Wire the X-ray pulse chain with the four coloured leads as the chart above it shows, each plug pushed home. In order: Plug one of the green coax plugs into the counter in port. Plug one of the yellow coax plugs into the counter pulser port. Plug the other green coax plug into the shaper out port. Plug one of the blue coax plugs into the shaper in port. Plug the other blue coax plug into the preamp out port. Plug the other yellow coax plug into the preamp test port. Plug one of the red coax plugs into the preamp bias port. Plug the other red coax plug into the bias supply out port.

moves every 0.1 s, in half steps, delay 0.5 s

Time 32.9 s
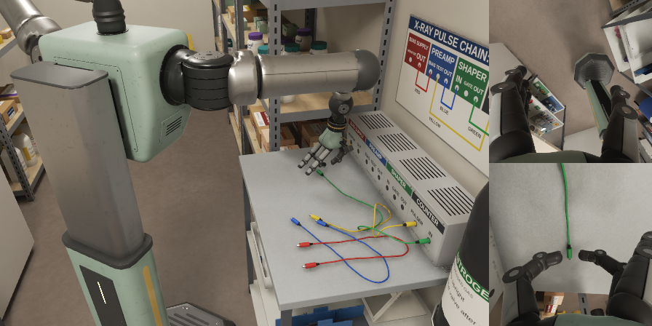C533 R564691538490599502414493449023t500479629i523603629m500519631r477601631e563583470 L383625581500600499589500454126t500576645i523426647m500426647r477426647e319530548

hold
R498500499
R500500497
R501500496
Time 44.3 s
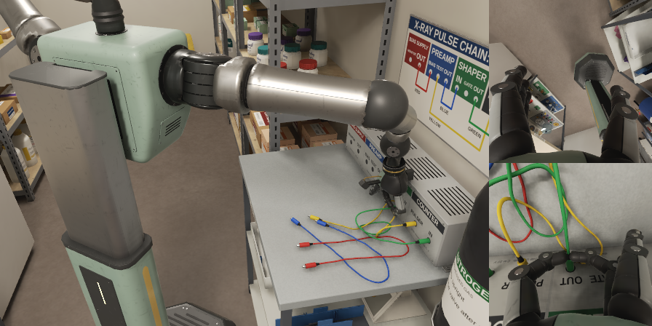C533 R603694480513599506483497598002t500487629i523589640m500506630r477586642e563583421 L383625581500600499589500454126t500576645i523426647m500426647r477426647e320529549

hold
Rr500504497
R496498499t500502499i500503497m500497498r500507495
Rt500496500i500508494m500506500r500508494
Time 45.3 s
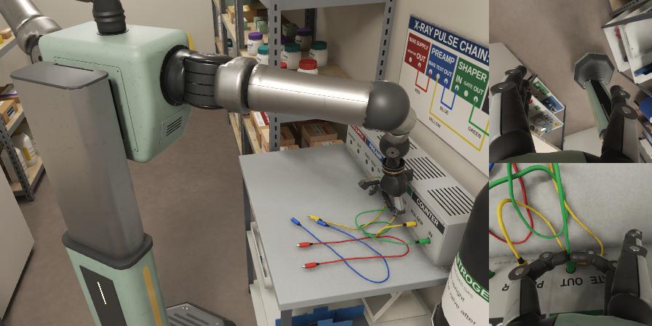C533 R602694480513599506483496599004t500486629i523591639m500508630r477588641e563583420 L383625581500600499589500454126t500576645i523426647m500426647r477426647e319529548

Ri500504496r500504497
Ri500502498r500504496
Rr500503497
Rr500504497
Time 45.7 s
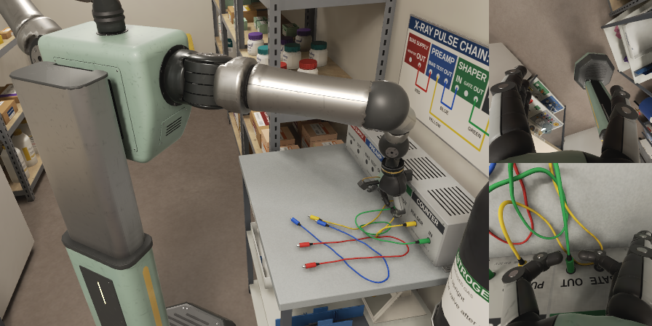C533 R602694480513599506483497599022t500479629i523599633m500519631r477597634e563583420 L383625581500600499589500454126t500576645i523426647m500426647r477426647e320529549

Rr500504496
R497494497
R490480497
R477464497500498500500
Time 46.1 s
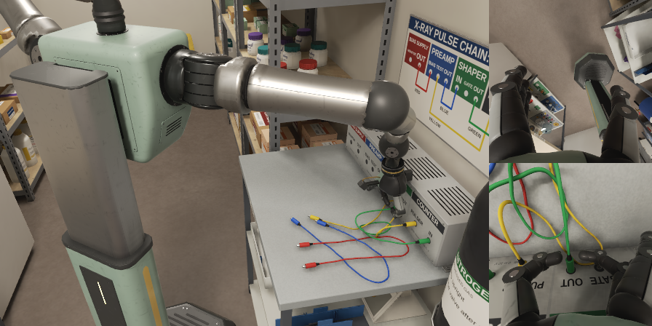C533 R602694480513599506483497599022t500479629i523602630m500519631r477600632e563583420 L383625581500600499589500454126t500576645i523426647m500426647r477426647e320529549

R454452494500490500500
R434448490502478501500
R422464491500454503500
R417482495500432503500
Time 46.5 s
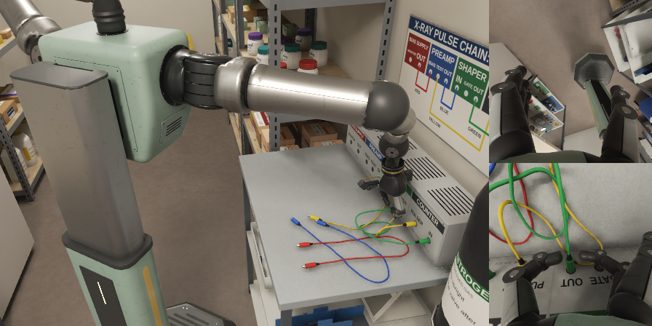C533 R602694479513599506483497599022t500479629i523603629m500519631r477602630e562582420 L383625581500600499589500454126t500576645i523426647m500426647r477426647e320529549

R418496496499424504500
R420498497499422504500
R417496497499420504500e490500484
R416496496499418504500e493502489
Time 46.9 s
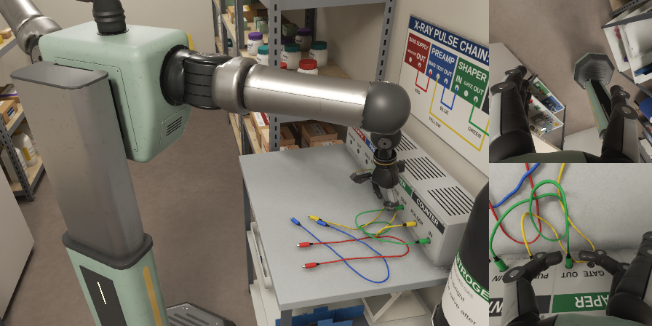C533 R593685478513599507475496597022t500479629i523603629m500519631r477603629e560580412 L383625581500600499589500454126t500576645i523426647m500426647r477426647e320529549

R420500494497420503500e497502497
R420504494499420502500e501502506
R418512496499420502500e506504515
R420518497497422503500e513508526
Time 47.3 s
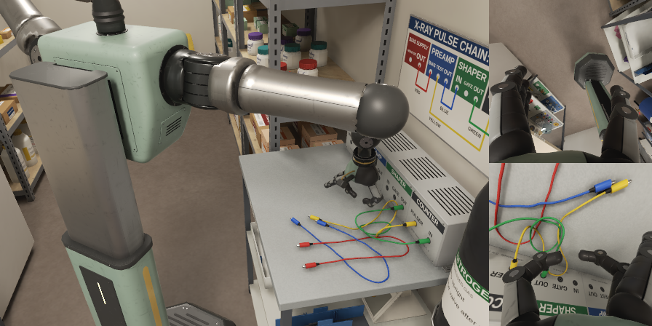C533 R575683478505599512428496570022t500479629i523603629m500519631r477603629e557578405 L383625581500600499589500454126t500576645i523426647m500426647r477426647e320529549

R420526497496422502500
R423530497497424500500
R438526497499438502500
R454518496499456502500
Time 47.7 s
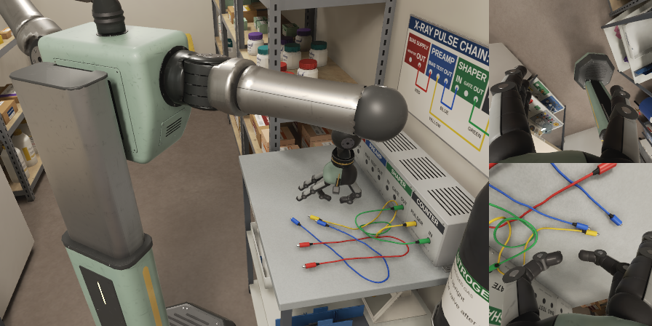C533 R555684477496599510400495508022t500479629i523603629m500519631r477603629e556578405 L383625581500600499589500454126t500576645i523426647m500426647r477426647e320530548

R477508497500476500500
R493502497
R498498499500500500500
hold
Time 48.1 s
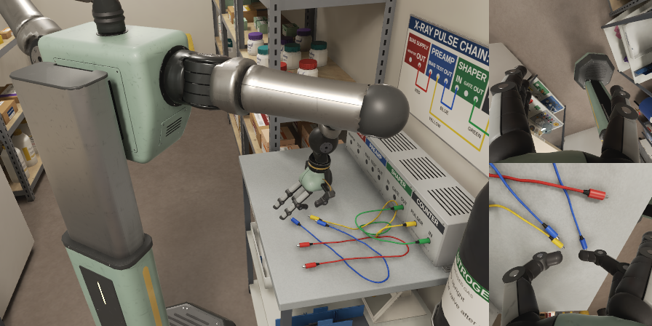C533 R540689477491600504409494458022t500479629i523603629m500519631r477603629e559580411 L383625581500600499589500454126t500576645i523426647m500426647r477426647e320530548

R500502500
R498520499500498500500
R498538496
R499552494500498500500
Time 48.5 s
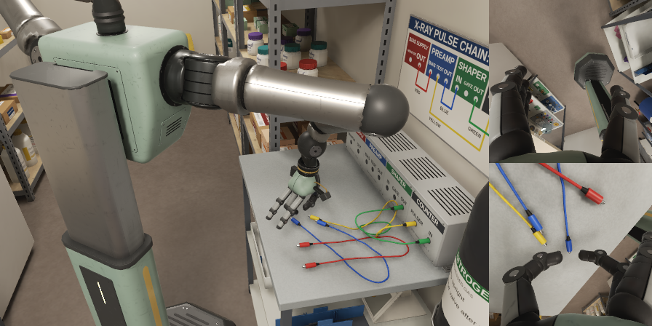C533 R534692476491600502420494440022t500479629i523603629m500519631r477603629e560582414 L383625581500600499589500454126t500576645i523426647m500426647r477426647e320530548

R501556496500498500500e509514533
R500548497e507512529
R500530500
R495514496
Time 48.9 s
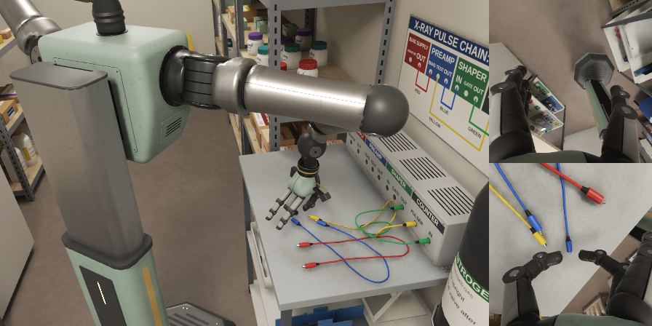C533 R534694476490600501421493439022t500479629i523603629m500519631r477603629e561583416 L383625581500600499589500454126t500576645i523426647m500426647r477426647e320530548

R498502499
hold
hold
R497498500t500500501m500498500
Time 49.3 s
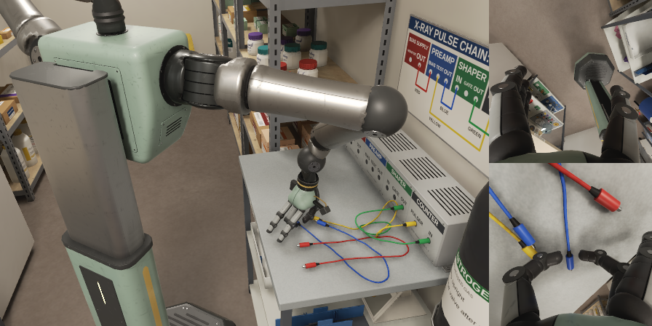C533 R535705476490600501421493439022t500479629i523603629m500519631r477603629e563586421 L383625581500600499589500454126t500576645i523426647m500426647r477426647e320529548

R495496503t500504501m500495500
hold
Rm500495500
Rt500504500m500495500
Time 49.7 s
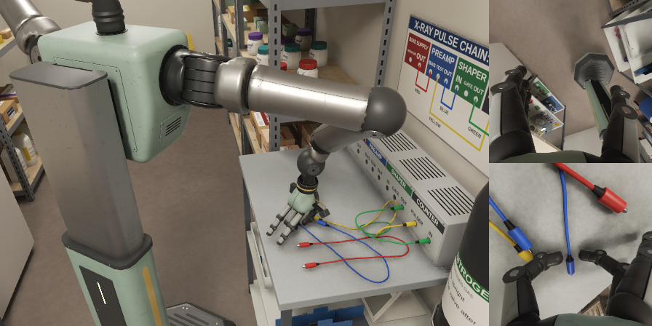C533 R534706476491600501421493439022t500480628i523603629m500519631r477603629e563586422 L383625581500600499589500454126t500576645i523426647m500426647r477426647e320529549

Rm500495500
Rt500503500m500495500
Rt500504500m500495500
Rt500504500m500495500
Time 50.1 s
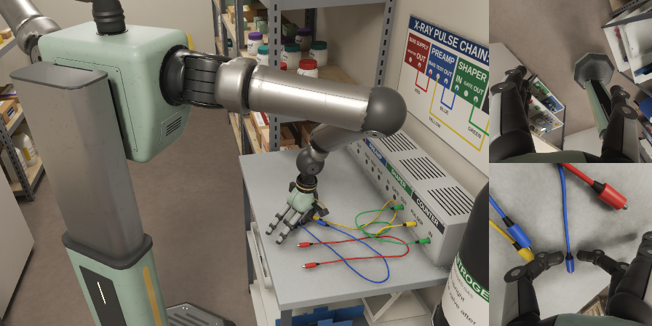C533 R534706476490600501421493439016t500482629i523603629m500516631r477603629e563586422 L383625581500600499589500454126t500576645i523426647m500426647r477426647e320529549

Rt500500499m500499499r500500501
Rt500501498i500497503m500497497r500498502
R498498499t500500498i500494505r500495504
R498486499t500502499i500494505m500496498r500494505
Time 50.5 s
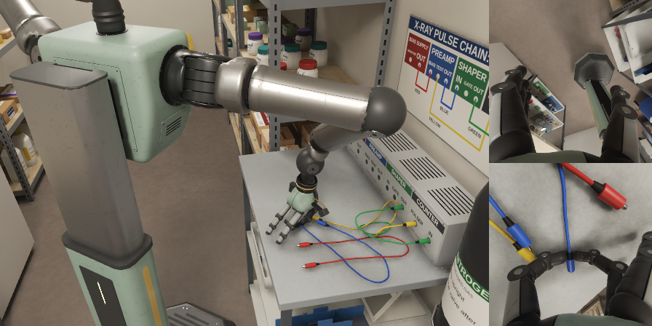C533 R534706476490600501421493439007t500485629i523603629m500510631r477603629e563586422 L383625581500600499589500454126t500576645i523426647m500426647r477426647e320529549

R500472500i500495504r500494505
R502452501500502500500i500494504r500494504
R506440502500510500500i500494504m500497499r500494505
R526446513500534500500i500494504r500494504
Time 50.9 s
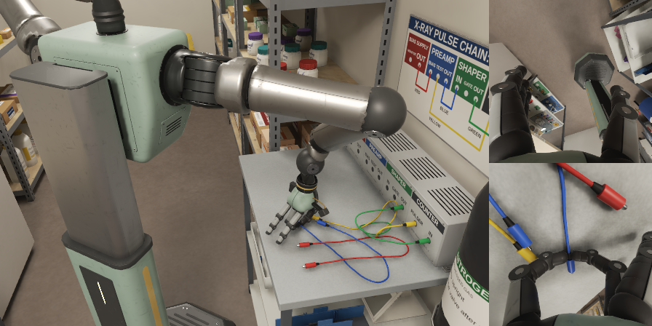C533 R534706476490600501421493439004t500487629i523602629m500508630r477603629e563586422 L383625581500600499589500454126t500576645i523426647m500426647r477426647e320529549

R545462524500558500500t500503499i500494504m500496499r500494504
R556470530501572498500t500503498i500494504m500496498r500495503
R557476528501574498500t500504498i500493504m500495497r500493504
R556482530501572498500t500505498i500494504m500493496r500493504
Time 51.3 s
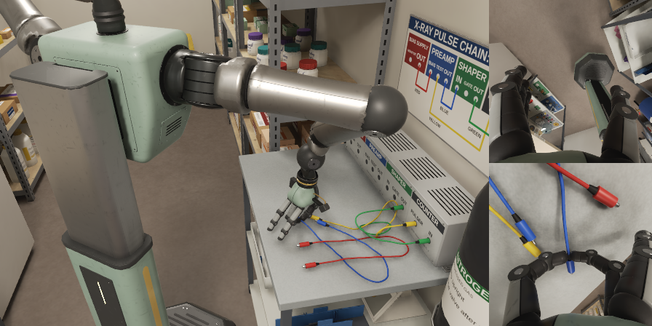C533 R534700477490600501421493439003t500487629i523596635m500507630r477596635e562584419 L383625581500600499589500454126t500576645i523426647m500426647r477426647e320529549

R556486530501572498500i500494503m500492496r500493504
R557492531501574498500i500495502r500494503
R557496531500574497500i500497501m500492496r500495502
R557498531500574497500t500505497i500497501
